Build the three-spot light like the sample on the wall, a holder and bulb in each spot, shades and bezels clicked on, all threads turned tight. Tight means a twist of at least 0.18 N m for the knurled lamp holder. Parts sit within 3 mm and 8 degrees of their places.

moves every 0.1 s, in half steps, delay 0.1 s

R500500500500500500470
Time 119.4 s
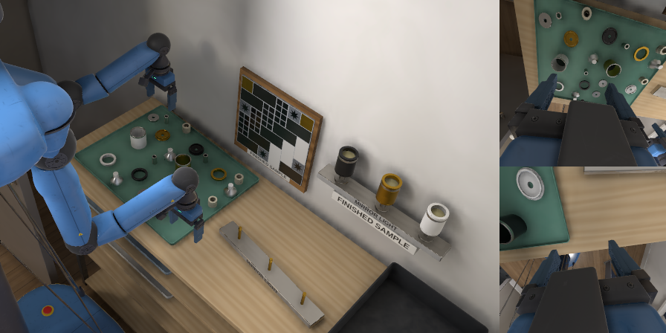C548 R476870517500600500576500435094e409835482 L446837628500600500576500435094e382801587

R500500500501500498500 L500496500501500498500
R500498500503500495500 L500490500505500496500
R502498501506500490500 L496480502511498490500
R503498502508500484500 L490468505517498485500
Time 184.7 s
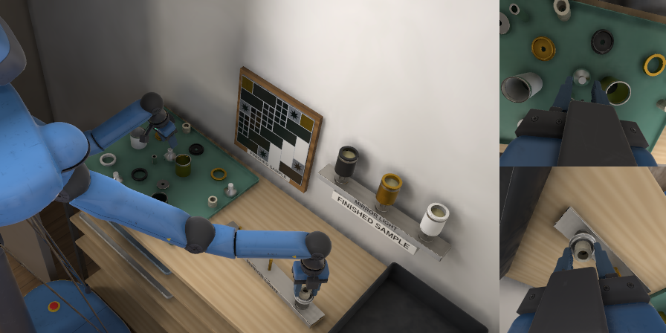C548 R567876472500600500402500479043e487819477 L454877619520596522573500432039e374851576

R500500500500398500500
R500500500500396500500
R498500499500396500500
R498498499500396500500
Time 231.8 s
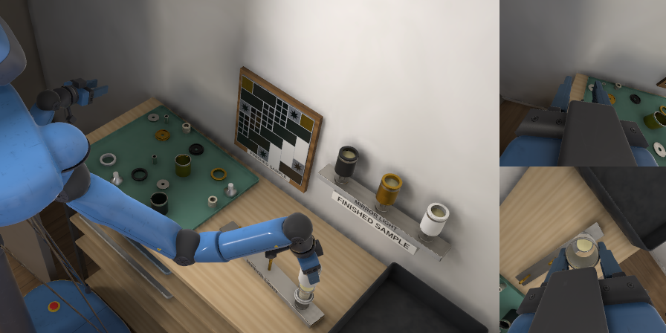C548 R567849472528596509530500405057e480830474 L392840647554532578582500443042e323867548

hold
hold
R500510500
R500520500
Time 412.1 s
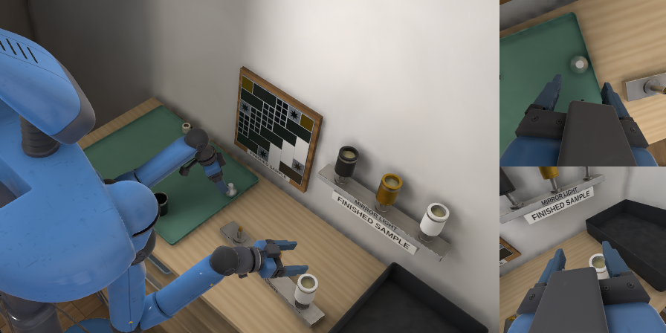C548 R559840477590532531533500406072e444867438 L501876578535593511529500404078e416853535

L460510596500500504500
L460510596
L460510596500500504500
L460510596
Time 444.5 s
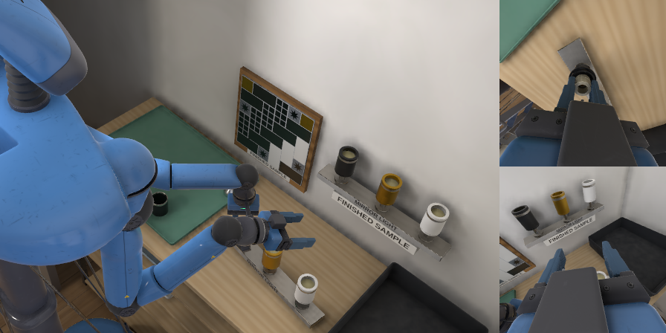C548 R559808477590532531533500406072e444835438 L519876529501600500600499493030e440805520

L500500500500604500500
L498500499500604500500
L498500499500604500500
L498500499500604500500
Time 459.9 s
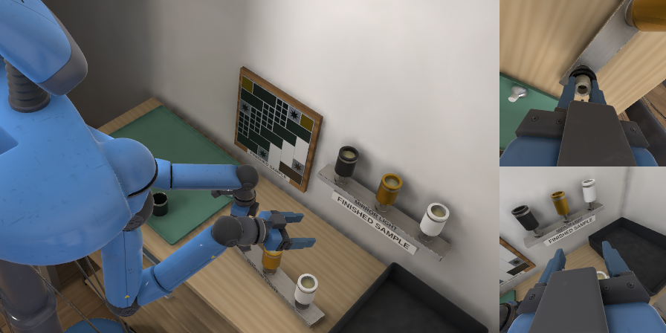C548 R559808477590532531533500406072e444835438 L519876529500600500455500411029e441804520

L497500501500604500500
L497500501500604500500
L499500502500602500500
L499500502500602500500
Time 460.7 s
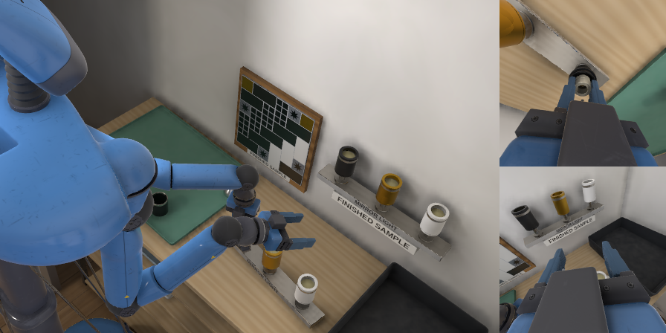C548 R559808477590532531533500406072e444835438 L519876529500600500410500544029e441804520

L500500500500604500500
L500500500500596500514
L500500500500560500500
hold
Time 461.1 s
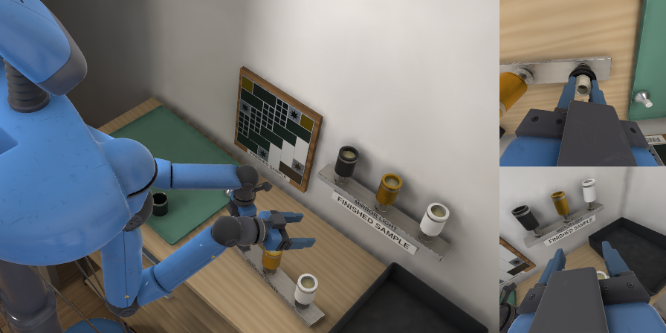C548 R559808477590532531533500406072e444835438 L519876529500600500462500592029e441804520

hold
L500500500500500500500
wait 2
L500498500500456500500
L500498500500412500500
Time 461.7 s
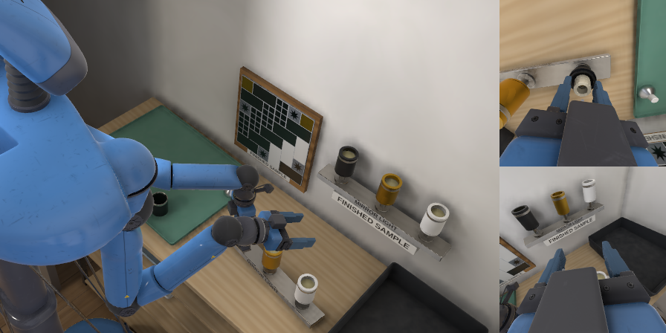C548 R559808477590532531533500406072e444835438 L519877529500600500466500594043e441804520

L500500500500398500500
L500500500500398500500
L500500500500396500500
L498500499500396500500
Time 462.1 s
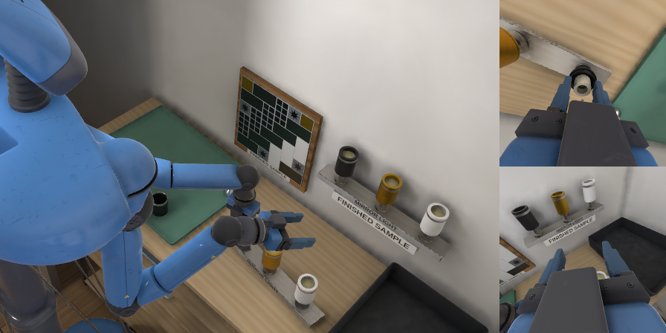C548 R559808477590532531533500406072e444835438 L519877529500600500413500549043e441804520

L498500499500396500500
L500498500500396500500
L500498500500398500500
L500500500500398500500
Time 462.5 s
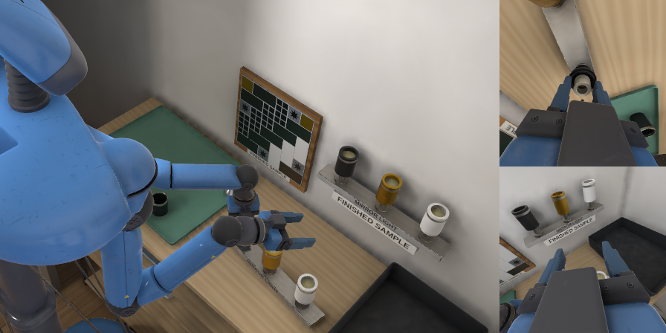C548 R559808477590532531533500406072e444835438 L519877529500600500404500472043e441804520

L500500500499396502500
L500498500499396502500
L500498500500396500500
L498500499500396500500
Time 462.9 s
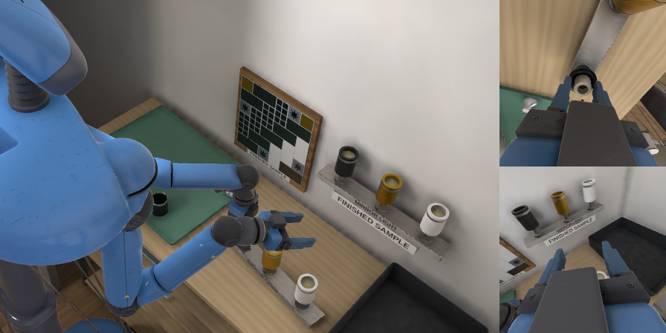C548 R559808477590532531533500406072e444835438 L519876529500600499452499412043e441804521

L498500499500398500500
L500500500500398500500
L500500500500396500500
L500498500500396500500
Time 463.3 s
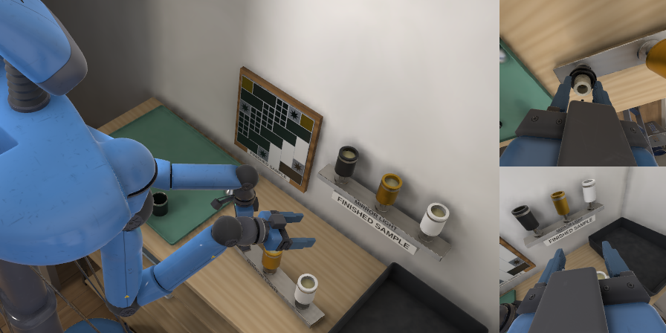C548 R559808477590532531533500406072e444835438 L519877529500600500527500404043e441804520

L500500500500398500500
L500500500500404500500
L500498500500440500500
L500498500500480500500
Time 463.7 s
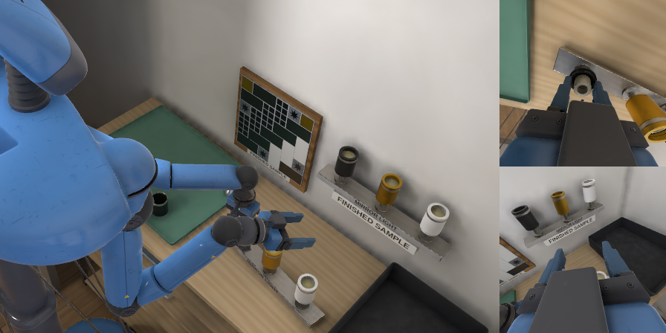C548 R559808477590532531533500406072e444835438 L519877529500600500586500450043e441804520

hold
L500500500500500500475
hold
hold
hold
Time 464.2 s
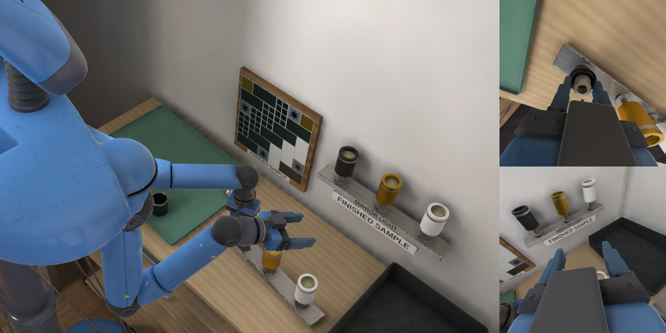C548 R559808477590532531533500406072e444835438 L519877529500600500591500458043e441804520

hold
hold
L500500500500506500500
L500500500500540500500
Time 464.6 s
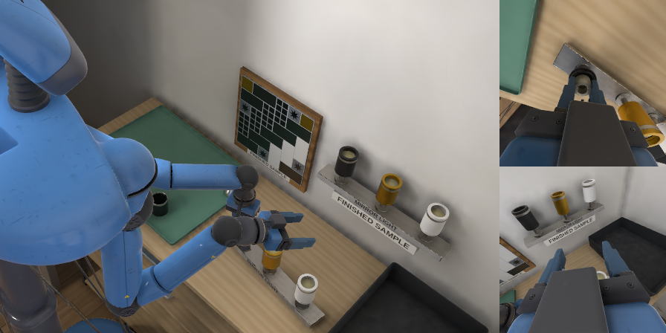C548 R559808477590532531533500406072e444835438 L519877529500600500591500458029e441804520

L500500500500578500500
L500502500500594500500
L500502500500596500500
L500502500500596500500
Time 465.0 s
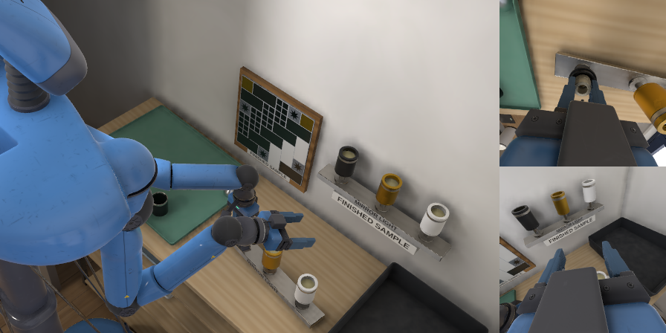C548 R559808477590532531533500406072e444835438 L519877529500600500561500420029e441804520

L500504500500596500500
L500504500500598500500
L500504500500598500500
L500506500500596500500
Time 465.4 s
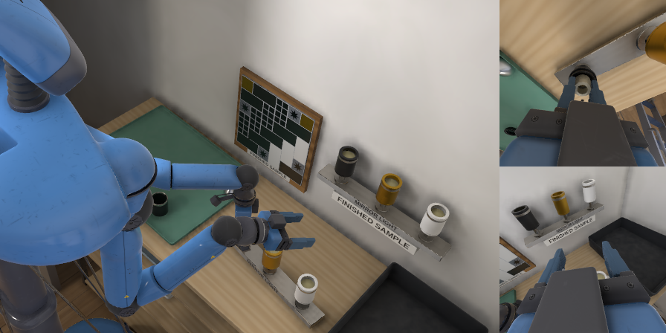C548 R559808477590532531533500406072e444835438 L519877529500600500492500400029e441804520

L500506500500596500500
L500506500500598500500
L500508500500598500500
L500508500500596500500
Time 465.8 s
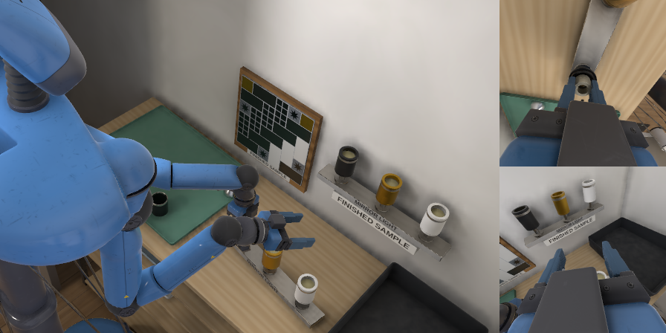C548 R559808477590532531533500406072e444835438 L519877529500600500427500432029e441804520

L500508500500596500500
L500510500500596500500
L500510500500590500500
L500510500500556500500
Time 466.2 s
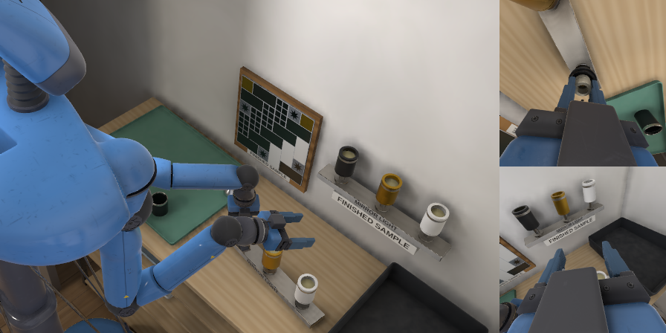C548 R559808477590532531533500406072e444835438 L519877529500600500400500498029e442803520

L500510500500520500500
hold
hold
L500510500500516500500
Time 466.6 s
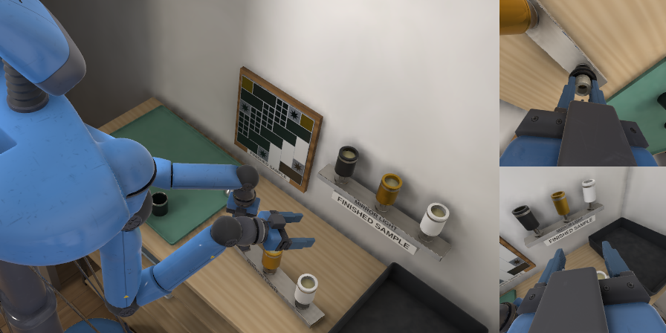C548 R559808477590532531533500406072e444835438 L519877529500600500403500522029e442803520

L500510500500530500500
L497510501502522501500
hold
hold
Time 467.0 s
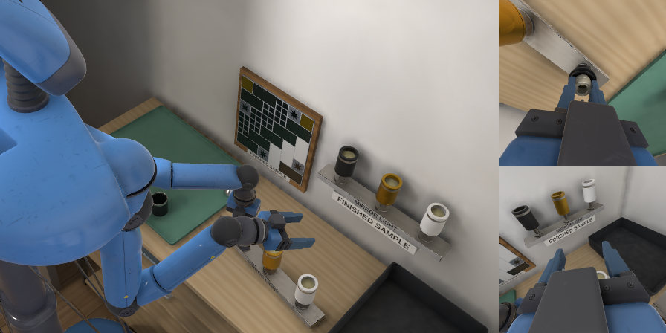C548 R559808477590532531533500406072e444835438 L520877529500600500406500535029e442803520

L497510501502512501500
L497510501502522501500
L497510501502516501500
hold
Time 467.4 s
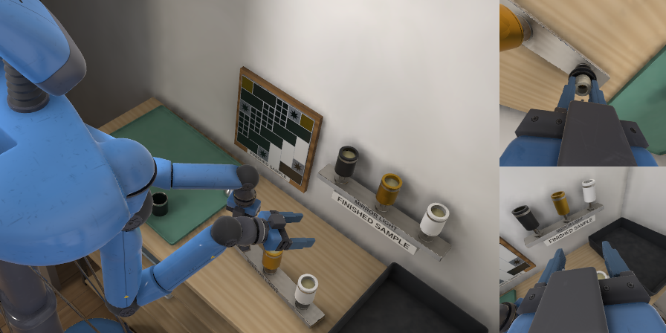C548 R559808477590532531533500406072e444835438 L520877529500600500409500542029e442803520

L497510501502504501500
hold
hold
L497506501
L497502501502500501517
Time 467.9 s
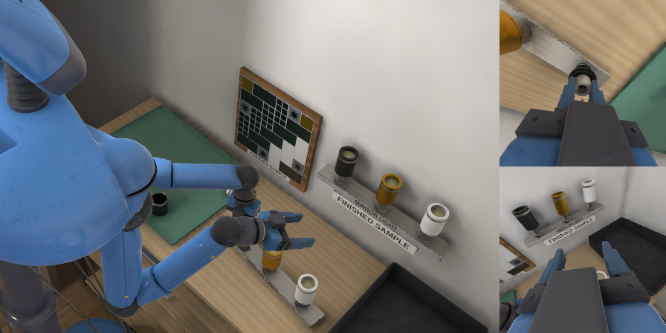C548 R559808477590532531533500406072e444835438 L520877529500600500410500544029e442803520

L497500501
hold
hold
L498498499500494500500
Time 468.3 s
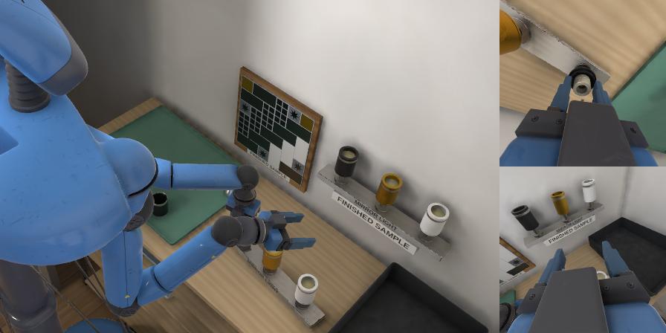C548 R559808478590532531533500406072e445835438 L519877529500600500410500544046e441804520

L498500499500464500500
L500500500500432500500
L500500500500420500500
L500500500500418500500
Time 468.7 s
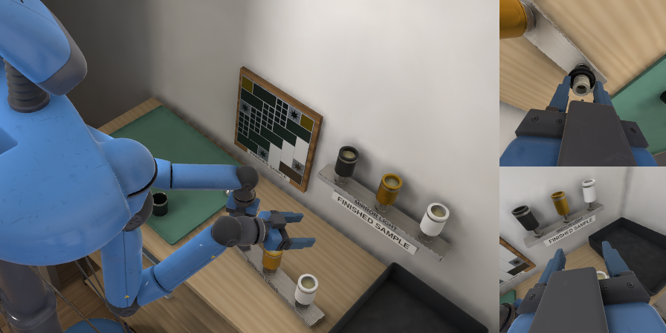C548 R559808477590532531533500406072e444835438 L519877529500600500402500519046e441804520

L500500500500416500500
L500498500500422500500
L500500500500452500500
hold
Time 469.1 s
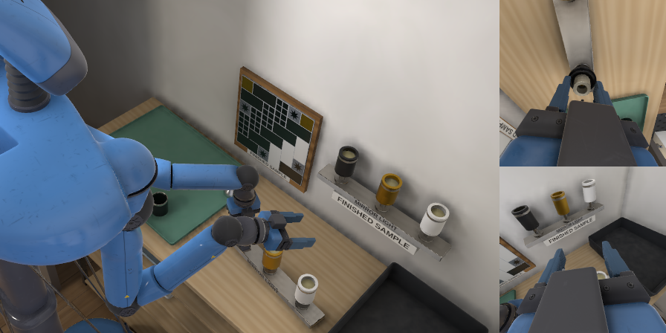C548 R559808477590532531533500406072e444835438 L519877529500600500409500459046e441804520

hold
hold
L498486499
L497472501497498501500
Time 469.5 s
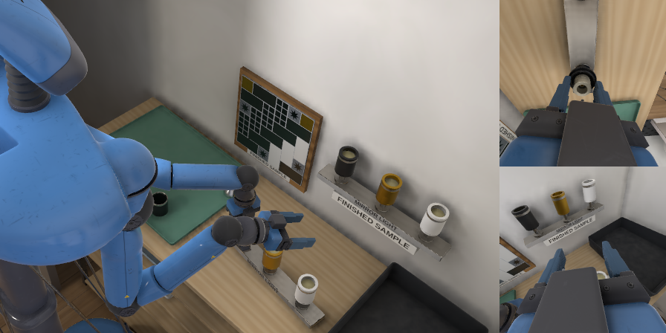C548 R559808477590532531533500406072e444835438 L519877529500600500412500453046e441804520

L496464500490492501500
L490464501482486503500
L481470504476482504500
L473478509472478503500
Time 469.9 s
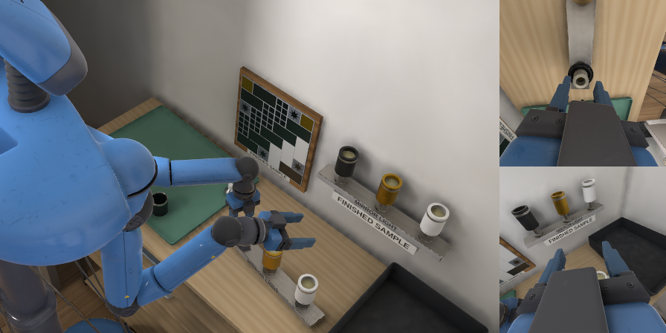C548 R559808477590532531533500406072e444835438 L518870529499600493415496448046e440805522

L468486513472476503500
R499500502 L465490513472476503500
R495504508499498502500 L466494512469476504500
R490512520497498505500 L466494512469476504500
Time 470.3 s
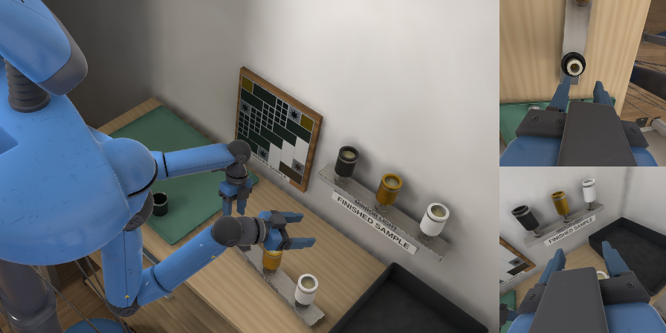C548 R559808478590532531533500406072e444835438 L512866531500596472425481436046e434810528

R483526537495496508500 L467494514472476503500
R474538555492494512500 L467494514472476503500
R466548571490490515500 L468496513469476504500
R461554582488488519466 L467496514469476504525
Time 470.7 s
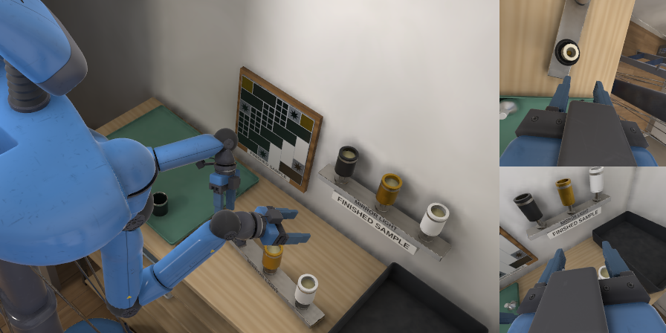C548 R556814485587538533536499407072e445835437 L505865534505587452439464429046e427814534

R459556586487490520500 L469492516472476503500
R458556587487490520500 L469494516472478503500
R458558587487488520500 L469494516470478502500
R459556586488488519500 L469494516470476502500
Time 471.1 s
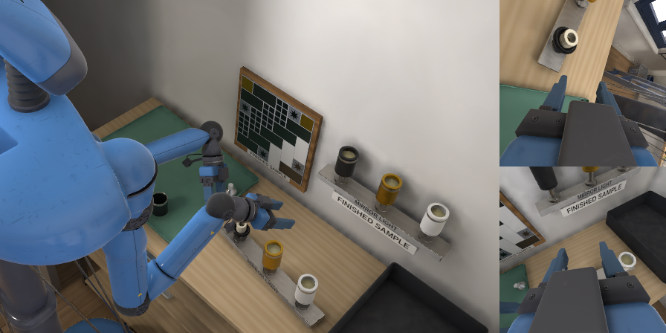C548 R547826504577553535543496410055e450835438 L498864538513575435453447430066e420818538

R458556585488488519500 L469492516471476505500
R457556586487488520500 L469492516471476505500
R457556586487488520500 L470492517470476502500
R458556585487488520500 L471492519470476502500
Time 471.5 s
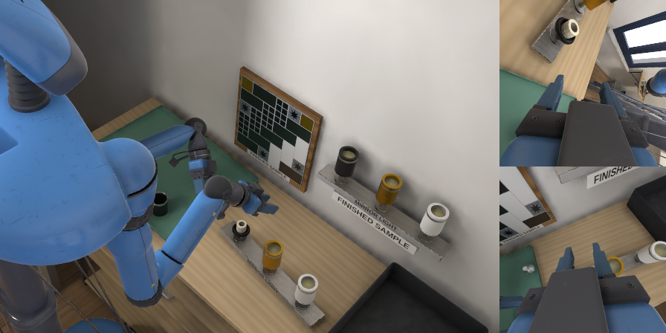C548 R538839523566567535551494414038e456835446 L491862541524559423467430436071e411822540

R458556585487488520500 L469492518472476503500
R458556585487488520500 L469492518472476503500
R456556583487488520500 L471492519470478502500
R456554583490488520500 L471492519470478502500
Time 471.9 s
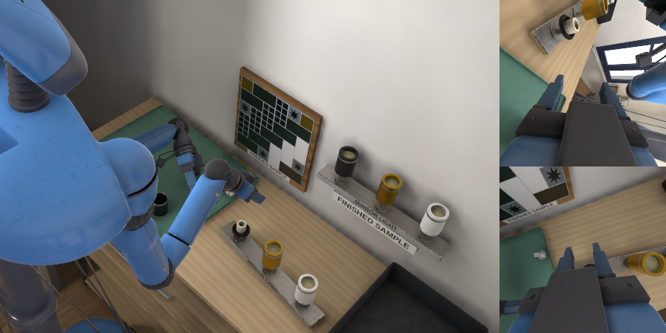C548 R529852542552579532559494420038e462833458 L484860546538542418480417448071e403826540

R456554583490488520500 L471492519472476503500
R459554583487490520500 L471492519472476503500
R459552583487490520500 L470492521470476502500
R458550580488488519500 L470492521470476502500
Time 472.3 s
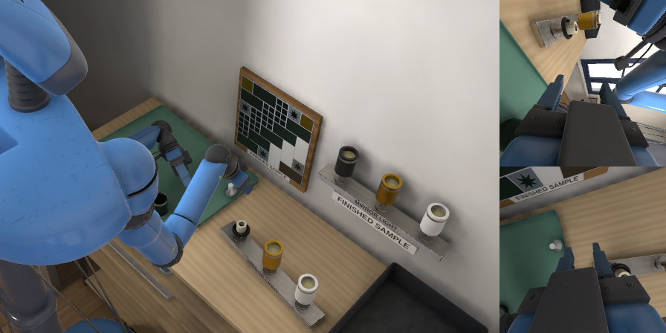C548 R520864561537589528567496425038e467828473 L478859550552525418490407465071e395829539

R462546571489490517500 L470494521470476502500
R468538560493492515500 L470494521472478503500
R479526541495494511500 L473492520473478504500
R488514523498496506500 L476492518476480504500
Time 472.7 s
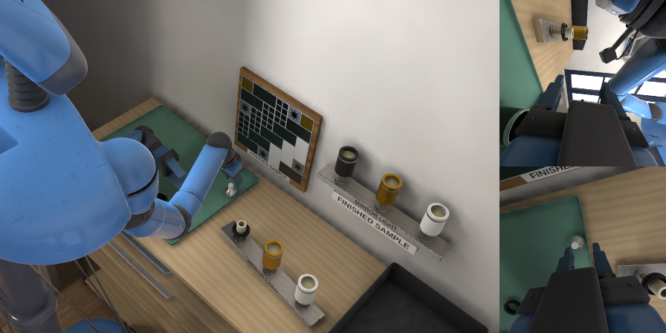C548 R512874577523595522572499431038e470820489 L471857555566509425497401486071e388831535

R495504511501498503500 L482496513483486501500
L490498508488492500500
hold
hold
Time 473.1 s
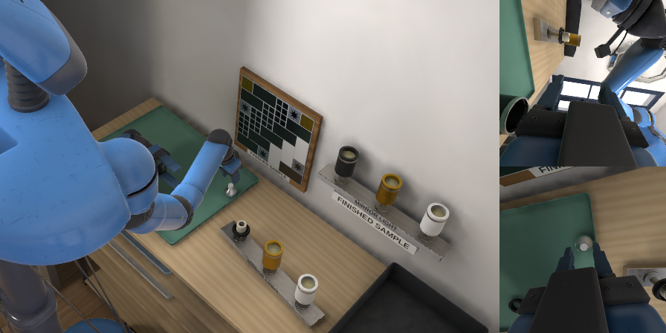C548 R510876580520595522573500432038e471817492 L467856558574500433499400500071e384833532

L500498500
R500500500
R498502499
R498512499
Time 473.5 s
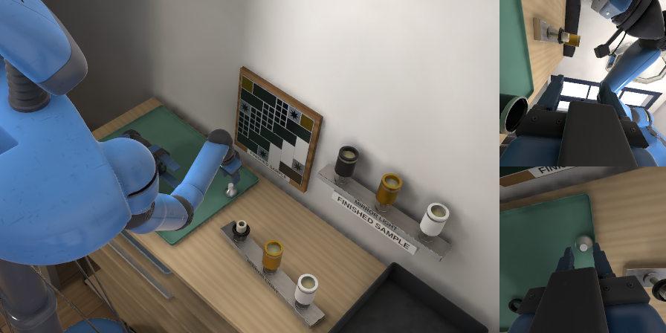C548 R510876580520595522573500432038e471817492 L467856559574499433499400500071e384833532

R498526499
R498538499
R498544499 L500500500
R498536499
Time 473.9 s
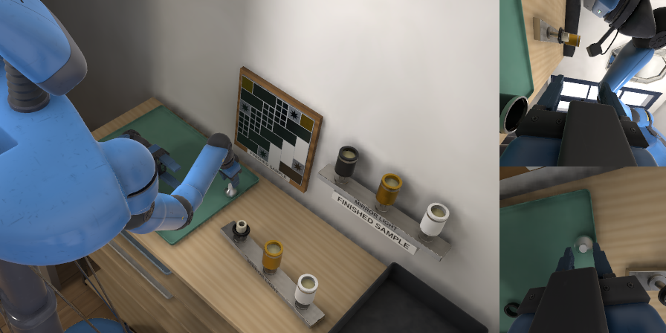C548 R510882580520595522573500432038e471817493 L467856559574499433499400500071e384833532

R500522500
R501510498
R499502497
hold
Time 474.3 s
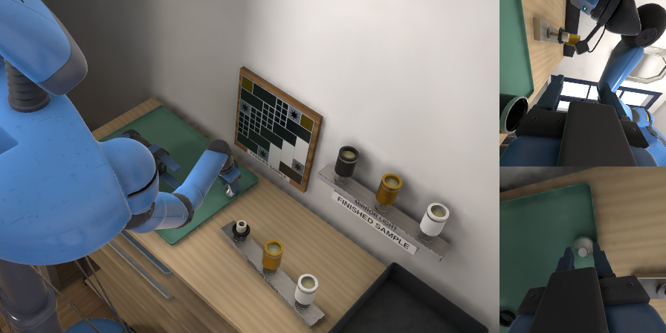C548 R510887580520595522573500432038e471816493 L467856559574499433499400500071e384833532

hold
R500500500498500499475
hold
hold
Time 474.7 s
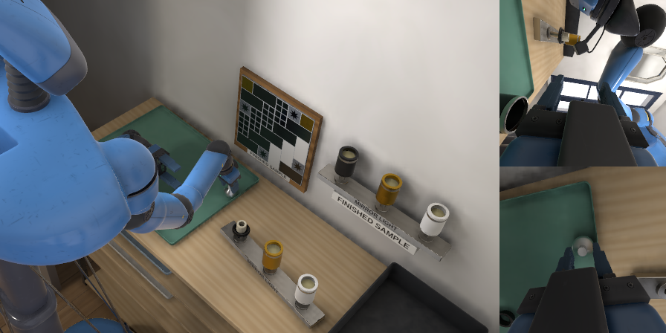C548 R510888580520595522573500432038e471816493 L467856559574499433499400500071e384833532

hold
hold
hold
R500498500502500501495
hold
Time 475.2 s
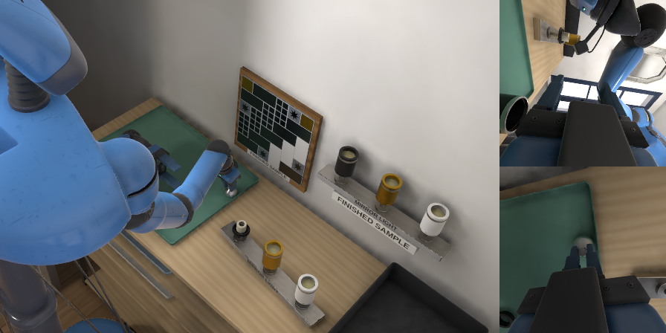C548 R510888580521596521573499432017e471816494 L467856559574499433499400500071e384833532

hold
R500488500
R498474499
R494466498508500510500
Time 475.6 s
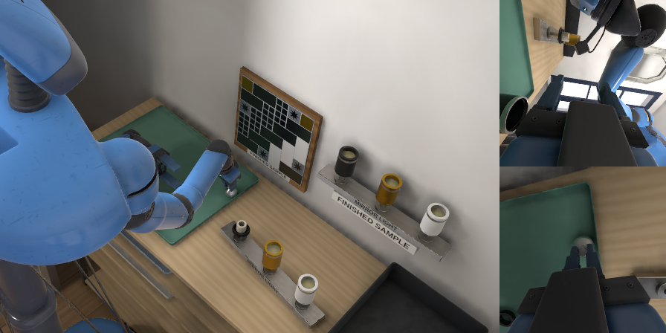C548 R510887580520595522573500432017e471816493 L467856559574499433499400500071e384833532

R489464495516500520500
R484466488523500524500
R477470480525500528500
R473476476525498528500
